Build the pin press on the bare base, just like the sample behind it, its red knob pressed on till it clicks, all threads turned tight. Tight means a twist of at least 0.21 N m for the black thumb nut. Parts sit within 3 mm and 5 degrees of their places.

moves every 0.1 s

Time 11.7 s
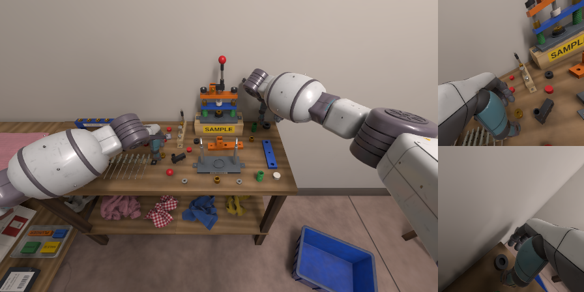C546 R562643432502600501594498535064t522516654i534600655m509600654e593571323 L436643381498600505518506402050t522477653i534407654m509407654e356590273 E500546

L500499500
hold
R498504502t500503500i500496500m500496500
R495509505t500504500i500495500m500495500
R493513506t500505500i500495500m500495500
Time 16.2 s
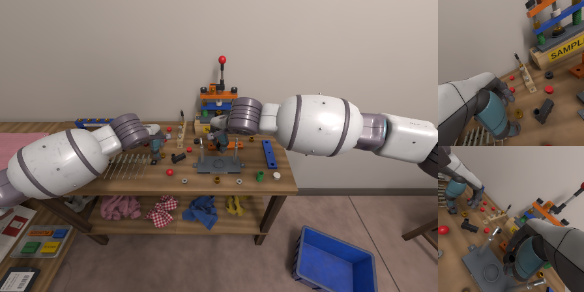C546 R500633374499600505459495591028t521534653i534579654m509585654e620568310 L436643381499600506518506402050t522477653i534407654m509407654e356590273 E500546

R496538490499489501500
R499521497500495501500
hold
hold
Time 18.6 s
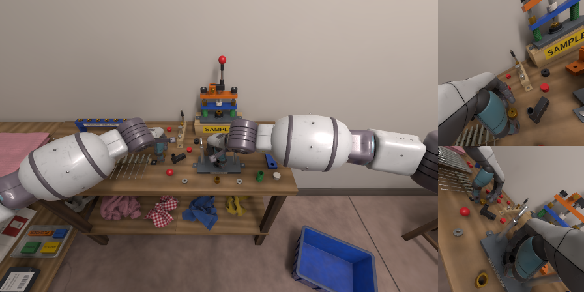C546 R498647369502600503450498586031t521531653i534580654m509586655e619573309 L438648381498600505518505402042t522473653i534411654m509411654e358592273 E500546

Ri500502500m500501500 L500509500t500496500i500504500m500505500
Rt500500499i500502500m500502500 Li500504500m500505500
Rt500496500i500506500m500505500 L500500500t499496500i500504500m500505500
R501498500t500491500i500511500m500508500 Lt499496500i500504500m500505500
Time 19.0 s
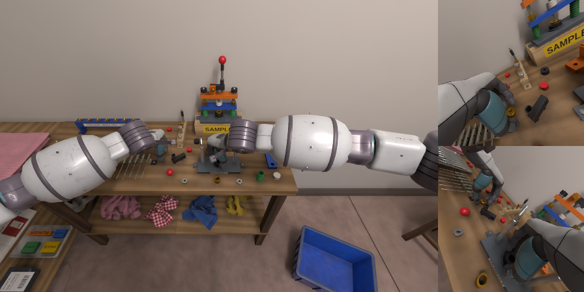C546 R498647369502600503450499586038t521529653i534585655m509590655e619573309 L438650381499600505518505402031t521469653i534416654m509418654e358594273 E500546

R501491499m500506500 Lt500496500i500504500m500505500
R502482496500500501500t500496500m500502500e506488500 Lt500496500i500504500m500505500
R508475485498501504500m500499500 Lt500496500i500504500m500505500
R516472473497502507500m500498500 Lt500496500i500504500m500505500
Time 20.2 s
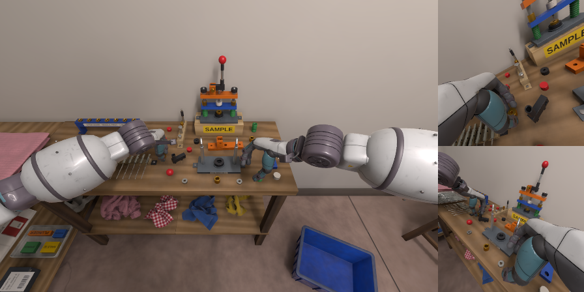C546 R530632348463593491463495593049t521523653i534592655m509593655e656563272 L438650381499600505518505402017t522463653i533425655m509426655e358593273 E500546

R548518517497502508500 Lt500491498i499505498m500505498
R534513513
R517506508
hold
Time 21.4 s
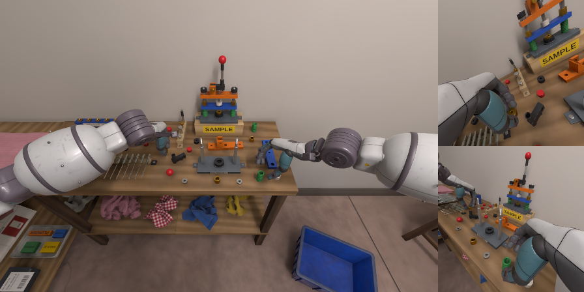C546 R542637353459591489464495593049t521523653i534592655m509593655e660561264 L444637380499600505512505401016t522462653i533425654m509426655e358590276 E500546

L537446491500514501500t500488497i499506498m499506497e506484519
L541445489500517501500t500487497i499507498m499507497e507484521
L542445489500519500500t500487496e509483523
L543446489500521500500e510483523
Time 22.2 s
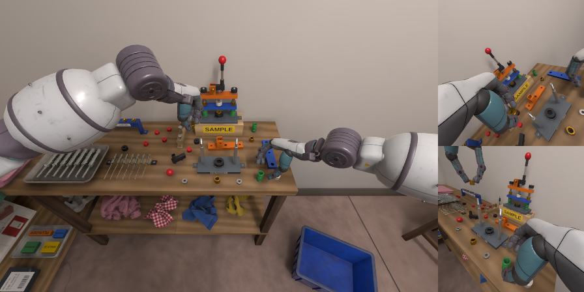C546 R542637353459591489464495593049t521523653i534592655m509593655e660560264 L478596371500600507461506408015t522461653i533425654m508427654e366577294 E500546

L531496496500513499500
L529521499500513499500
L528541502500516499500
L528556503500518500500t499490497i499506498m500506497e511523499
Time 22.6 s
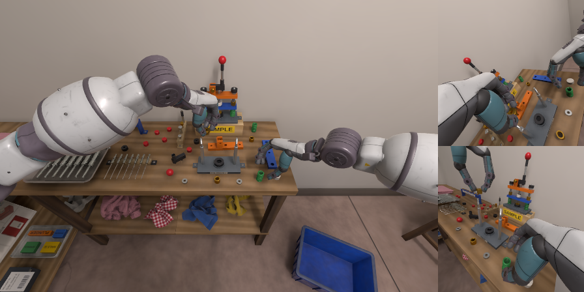C546 R542637353459591490464495593049t521523653i534592655m509593655e660560264 L490606371501600506443506418015t522461653i533425654m508427654e372581298 E500546

L526562504500518500500t499488497m500507497e511523497
L524564504501517499500e511525496
L519563503501514499500i499506498e511525494
L512554502501510499500e508521494
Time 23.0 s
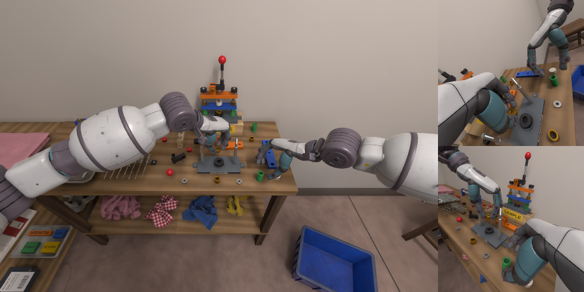C546 R542637353459591489464495593049t521523653i534592655m509593655e660561264 L499632372502600506427506432015t522462653i534426654m509427654e377590297 E500546

L506538501501506499500
L502522500
L500508500500501500500
Lt499489497m500506497
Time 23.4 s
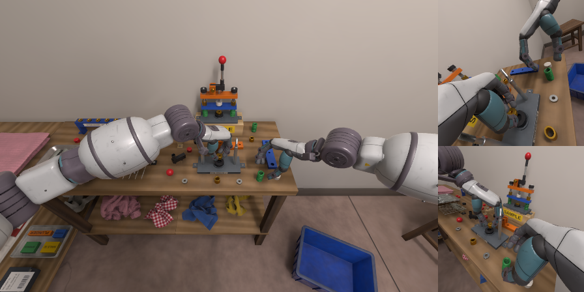C546 R542636353459591490464495593049t521523653i534592655m509593655e660560264 L500639373503600507424506435015t522462653i534426654m509427654e379594296 E500546

Lt498492498i499504499m500505498
R500500500
L500501499501500499500
L499503498
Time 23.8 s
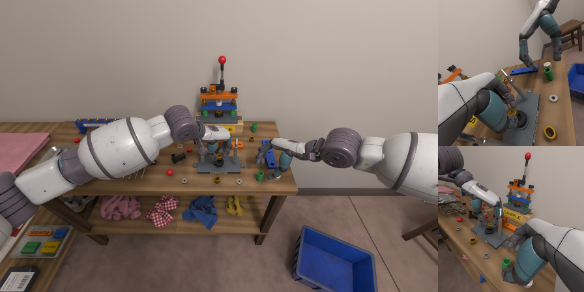C546 R542637353459591490464495593049t521523653i534592655m509593655e660560264 L500640373503600507424507436016t521462653i533426654m509427654e378594295 E500546

L499506496501500499500
L499506497501500499500
L499507498
L499507499501500500500
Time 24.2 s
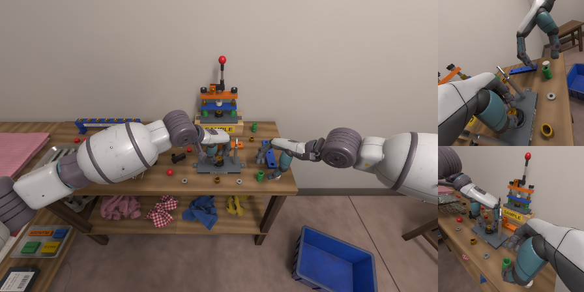C546 R542636353459591490464495593049t521523653i534592655m509593655e660560264 L499642372504600508424509436016t521462653i533426654m509427654e378596293 E500546

L500506499
L500503500
hold
hold
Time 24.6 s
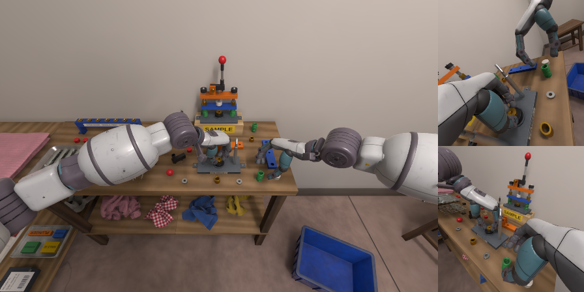C546 R542636353459591490464495593049t521523653i534592655m509593655e660560264 L499644372504600509424509436016t521462653i533426654m509427654e378597293 E500546

hold
R496506500500501500500t500503500i500496500m500496500 L500501500t500496499i500502499m500502499
R493512500500501501500t500505500i500495500m500495500 Lt500501500i500501500m500501500
R493516500i500495500m500495500 Li500499500m500499500
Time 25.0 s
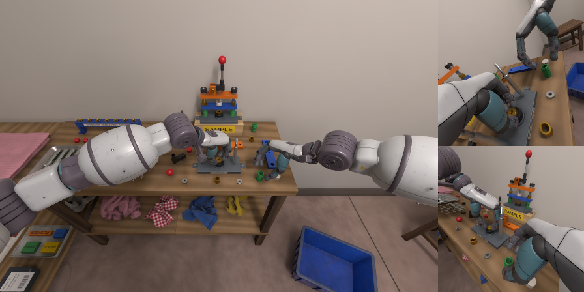C546 R540639353458590490465494593041t521527653i534588655m509589655e660562265 L499644372504600509424509436018t521464653i534425654m509426655e378597293 E500546

R496514500501501500500t500504500i500495500m500495500
R498512500t500504500i500495500m500495500 Lt500500499i500498500m500499500
R499510500t500504500i500495500m500495500 Lt500501500i500497500m500498500
R500507500t500504500i500495500m500495500 Lt500505500i500494500m500494500
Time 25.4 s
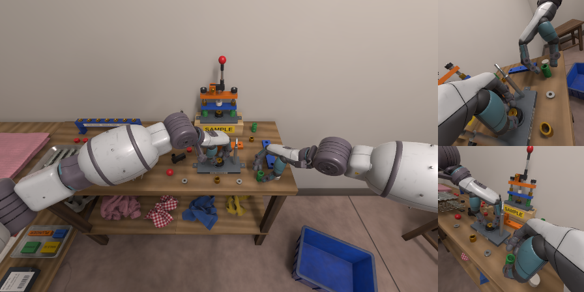C546 R540644353458590491466494594030t521531653i534582655m509582655e659565266 L499644372504600509424509436021t521465653i534423654m509424654e378597293 E500546

Rt500504500i500495500m500495500 L500498500t500508500i500491500m500489500
Rt500504500i500495500m500495500 L499492499t500510500i500489500m500487500
Rt500504500i500495500m500495500 L497484498t500509500i500490500m500489500
Rt500504500i500495500m500495500 L489477494500501500500t500505500
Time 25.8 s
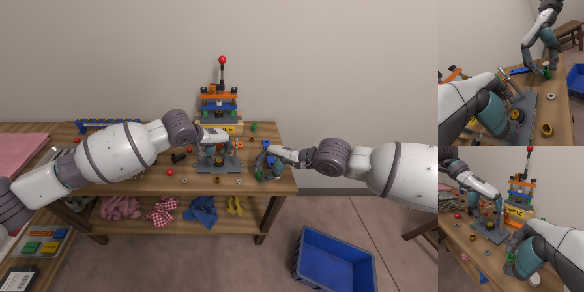C546 R540644353458590491466494594020t522536653i534576655m509576655e658565266 L498640371504600509424509436045t521475653i534410654m509410654e377596293 E500546

Rt500505500i500495500m500495500 L480472489500503500500t500501500
Rt499500500m500499500 L470466481499507500500
Rt500505499i499498499m500498499 L465462475498511500500
Rt501511497i498496498m500495497 L464461469498515500500e463465481
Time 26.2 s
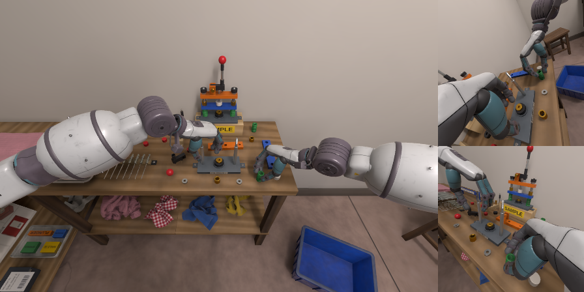C546 R540644353458590491466494594017t521536654i534573655m509574655e659565266 L486626363505600508417509444047t521476653i534409654m509408654e366587288 E500546

Rt502516496i498494498m499493497 L468465463498517501500e465467479
Ri499494498 L474474459498518501500e471474478
Rt501515496i499493498 L479485459497517501500e476482478
Rm500493497 L476497467497514500500
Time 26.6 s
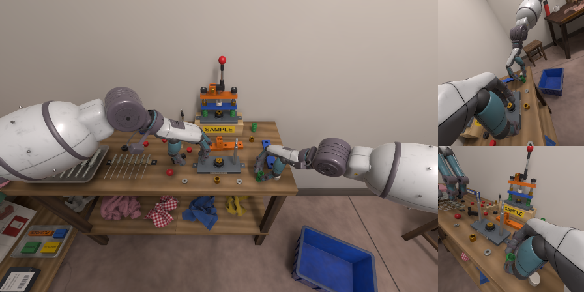C546 R540645353458590491466494594015t522538653i534574655m508574654e658565266 L476616347505600505407507465047t521476653i534409654m509408654e354576279 E500546

L470504478498512500500
L458511489498512501500
L451514496498512501500
L455514500498508500500
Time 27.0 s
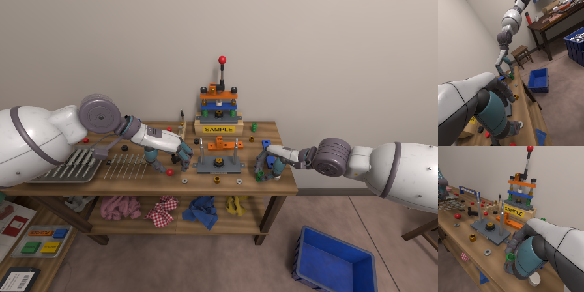C546 R540645353458590491466494594015t522538653i534573655m509574654e658565266 L459621342505600503402506480047t521476653i534408654m509408654e345573268 E500546

L466510503
L481506502
hold
hold
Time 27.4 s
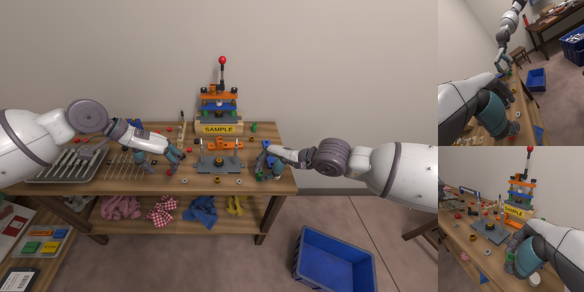C546 R540645353458590491466494594015t522538653i534573655m509574654e658565266 L453623343506600502402506482047t521476653i534408654m509408654e342571262 E500546

hold
hold
R499492500
R497483500
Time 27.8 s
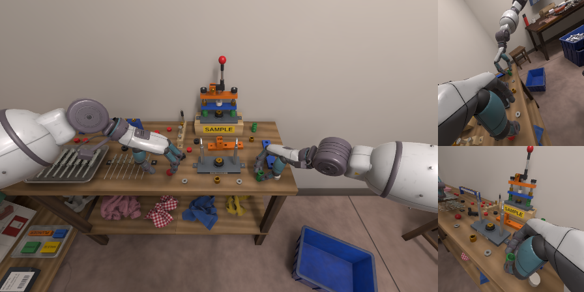C546 R539643353458590491466494594015t522538653i534573655m509574654e659565266 L453623343505600502402506481047t521476653i534408654m509408654e342571262 E500546

R489472502e499490507
R480466503
R468456505499499500500
R461451507
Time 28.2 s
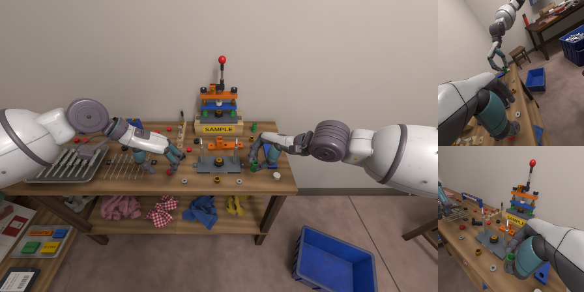C546 R530628354458590490465494594015t522538653i534573655m509574654e657562270 L453622343505600502402506481047t521476653i534408654m509408654e342571263 E500546

R457447508
R458449509499500499500e480489536
R458454512e475488540
R455462516e470491542 Le500497501
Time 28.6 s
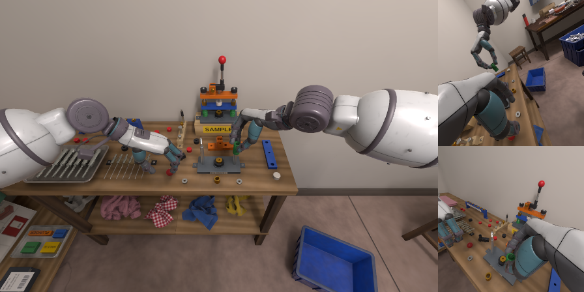C546 R513608359459591489465496594015t522538653i534573655m509574654e649558285 L453622343505600502402506481047t521476653i534408654m509408654e342571263 E500546

R449473521e463497546
R444479524e456498548
R444488523500500499500
R450491521
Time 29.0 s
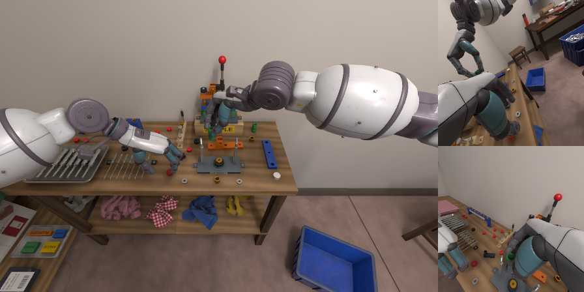C546 R491601368460591488465496594015t522538653i534573655m509574654e632557303 L453623343505600502402505481047t521476653i534408654m509408654e342571263 E500546

R465499514
R481504508
R494504503 L501499500
R499502500
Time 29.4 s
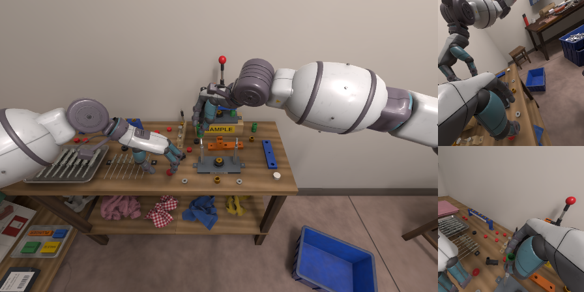C546 R484602371460591489465496594015t522538653i534573655m509574654e623558310 L453622343505600502402506481047t521476653i534408654m509408654e342571263 E500546

hold
hold
hold
R500503500501500500500
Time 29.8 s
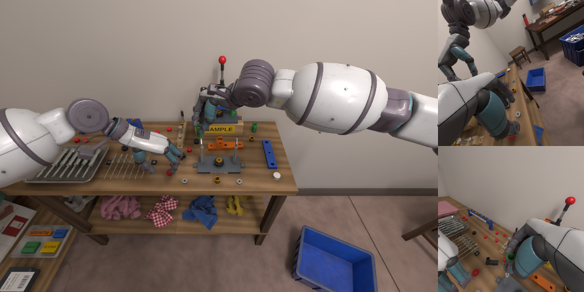C546 R484602371460591489465496594015t522538653i534573655m509574654e623558310 L453622343505600502402506481047t521476653i534408654m509408654e342571263 E500546

R500507499502500499500
R500509499502500499500
R499510499
R500514500
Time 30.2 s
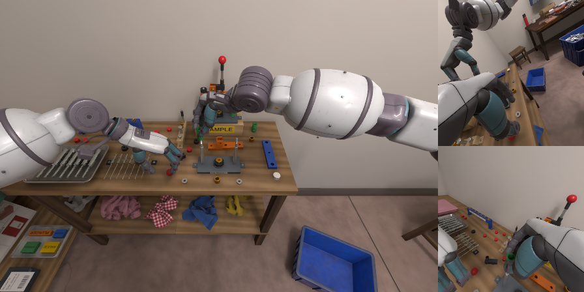C546 R483606370461591491465494593015t522538653i534573655m509574654e623560310 L453622343505600502402506481047t521476653i534408654m509408654e342571263 E500546

R500520500
R500523500
R500523499
R500521500
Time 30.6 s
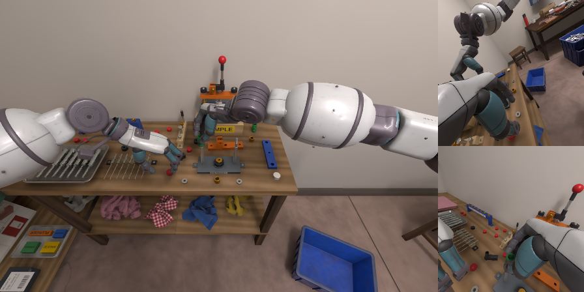C546 R483614370461591491465494593015t522538653i534573655m509574654e622565309 L453622343505600502402506481047t521476653i534408654m509408654e342571263 E500546

R500520500e499508499
R500524500e498509499
R500528500
R500532500t500514496
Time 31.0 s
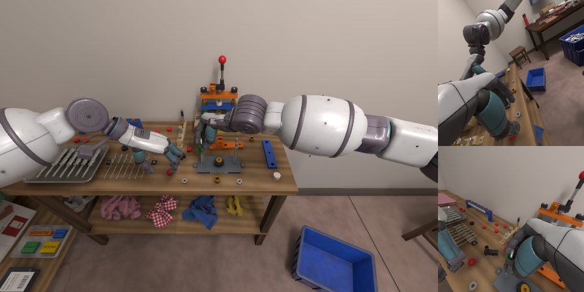C546 R484625370461591491465494593015t522538653i534573655m509574654e622569308 L453622343505600502402506481047t521476653i534408654m509408654e342570263 E500546

R500533500
R500532500
R500531499
R500525499
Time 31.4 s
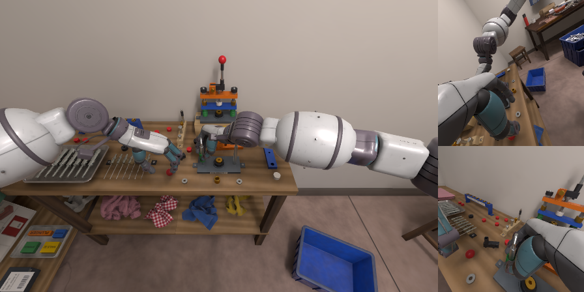C546 R483637370461591491465494593015t521538653i534573655m509574654e621576307 L453622343505600502402506481047t521476653i534408654m509408654e342570263 E500546

R500519500
R500510500
hold
hold
hold
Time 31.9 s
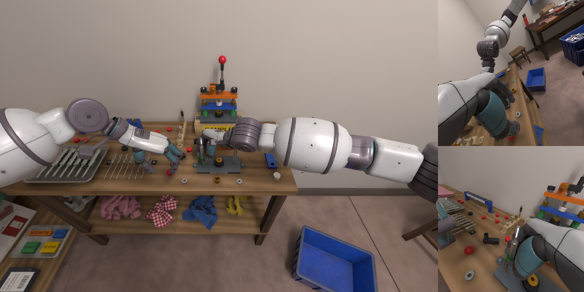C546 R483641370461591491465494593016t521537653i534573655m509574655e620579306 L453622343505600502402506481047t521476653i534408654m509408654e342570263 E500546

R500501500t500507498i500497499m500497499
R500502500t500499500i500499500m500499500
Ri500501500m500501500
R500501500
Rt500499500i500501500m500501500
Ri500501500m500501500
Rt500495500i499506500m500506500
R500498500t500492500i500510500m500511500
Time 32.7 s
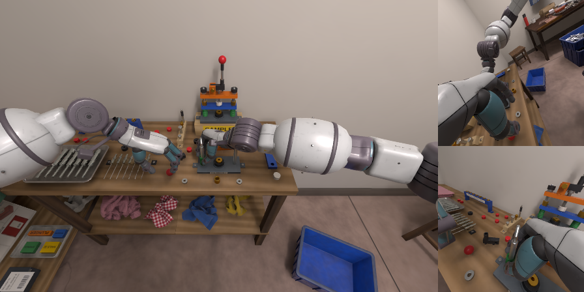C546 R483641370461591491465494593022t521534653i534577655m509578655e620579306 L453622343505600502402506481047t521476653i534408654m509408654e342570263 E500546

R502487501t500491500i500512500m500512500
R505474503500501500500t500490500i500512500m500511500
R514460509500502500500t500494500e512473501
R524453515500502500500t500498500
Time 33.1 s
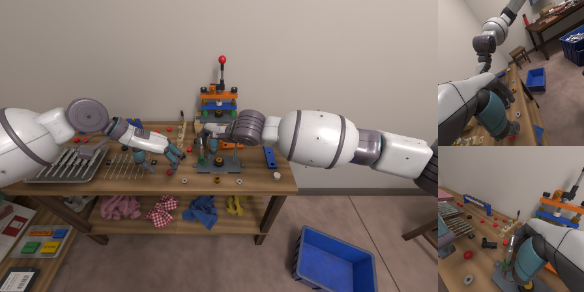C546 R486633371461591491466494594048t521523653i533591655m509592655e622574306 L453622343505600502402506481047t521476653i534408654m509408654e342571263 E500546

R535451524500503500500i500501500
R542458529499503500500
R547471536499504501500
R549485541500504501500
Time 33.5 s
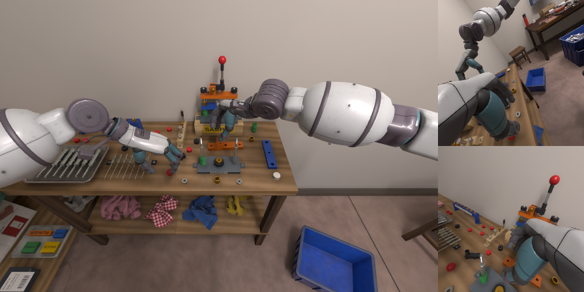C546 R502616383460591493471494595048t521523653i533592655m509593655e631562303 L453622343505600502402506481047t521476653i534408654m509408654e342571263 E500546

R550503544500504501500e512492491
R549513546500504501500e508495494
R548522545499504501500e503502497
R547526544500504500500
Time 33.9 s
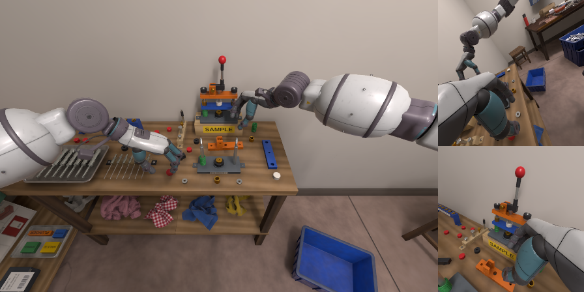C546 R521619401458591495476495597048t521523653i533592655m509593655e634560301 L453622343505600502402506481047t521476653i534408654m509408654e342571263 E500546

R547527544500505500500
R546527543501504500500
R542526539500503500500
R535525533501503500500
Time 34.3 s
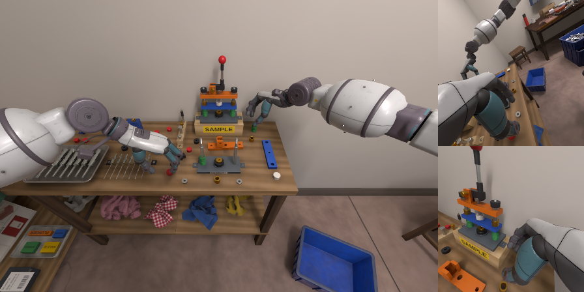C546 R540630419458591496480495598048t521524653i533592655m509593655e632565301 L453622343505600502402506481047t521476653i534408654m509408654e342570263 E500546

R523521522
R511518510
R502510503
hold
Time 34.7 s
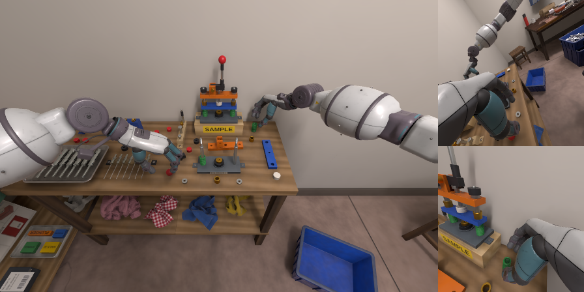C546 R546637425458591498482494598048t521524653i533592655m509593655e629569302 L453622343505600502402506481047t521476653i534408654m509408654e342570263 E500546

hold
hold
R500501500
hold
hold
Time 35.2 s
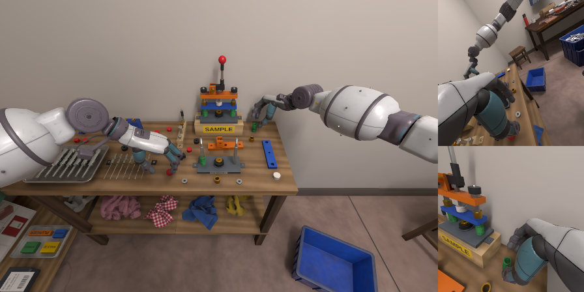C546 R546637425458591498482494598048t521524653i533592655m509593655e629569302 L453622343505600502402506481047t521476653i534408654m509408654e342571263 E500546

hold
hold
R495508501t500504500i500496500m500496500
R492515502t500506500i500494500m500494500
R493519502i500494500
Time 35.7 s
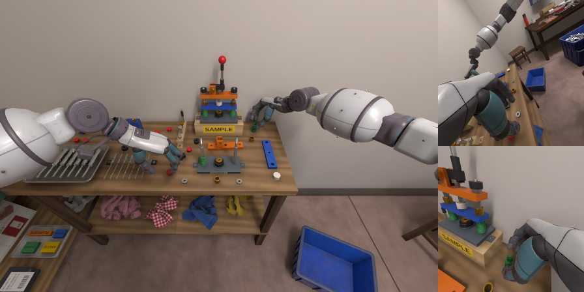C546 R544641425458591498482494598039t521528653i533588655m509588655e628570303 L453622343505600502402506481047t521476653i534408654m509408654e342571263 E500546

R497515502t500505500i500494500m500494500
R499509500t500504500i500494500m500494500
Rt500504500i500494500m500494500
R501500500t500505500i500494500m500494500
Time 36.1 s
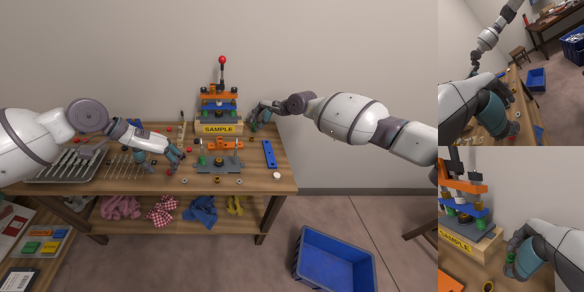C546 R544644425458591498482494598027t521533653i533580655m509581655e626572304 L453622343505600502402506481047t521476653i534408654m509408654e342571263 E500546

Rt500505500i500494500m500494500
Rt500505500i500494500m500494500
R500500500t500505500i500494500m500494500
Rt500500499i500493500m500499500
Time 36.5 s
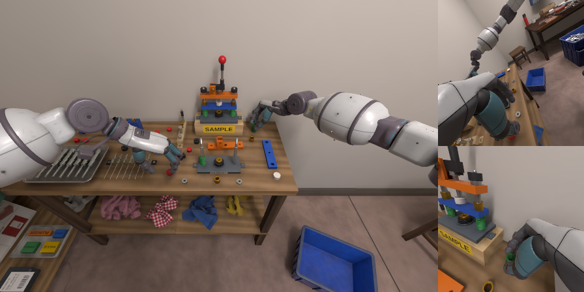C546 R544644425458591498482494598018t521536654i534574656m509575656e626572304 L453622343505600502402506481047t521476653i534408654m509408654e342571263 E500546

Rt500506498i500497498m500497498
Rt501512497i499496498m500495497
Rt502515497
Rt501511497
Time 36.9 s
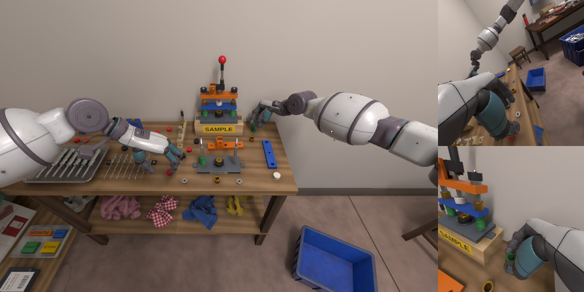C546 R544644425458591498482494598016t522538653i534574655m510575655e626572304 L453622343505600502402506481047t521476653i534408654m509408654e342571263 E500546

Rm499495498
Ri499495498
hold
Rt501511498m500494498
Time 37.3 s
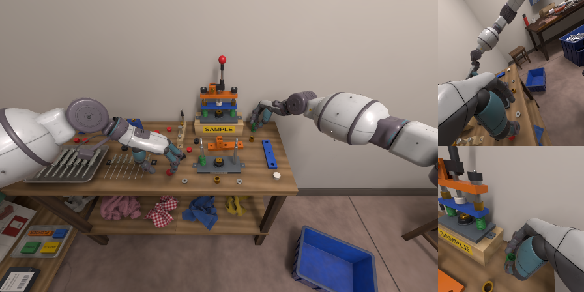C546 R544644425458591498482494598016t522538653i534573655m509575655e626572304 L453622343505600502402506481047t521476653i534408654m509408654e342571263 E500546

hold
Rt501511497
Rt501512497
R500499500i499495498
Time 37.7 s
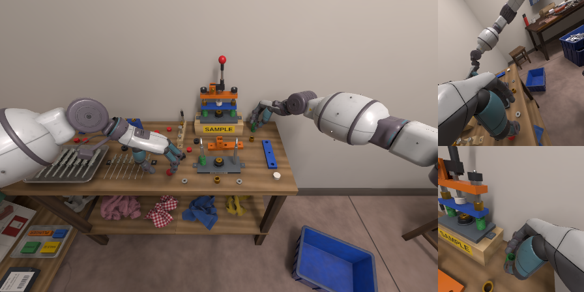C546 R544644425458591498482494598016t522538653i534573655m509575655e626572304 L453622343505600502402506481047t521476653i534408654m509408654e342571263 E500546

Ri499494498e500497501
Rm499493497
hold
Rt501513496
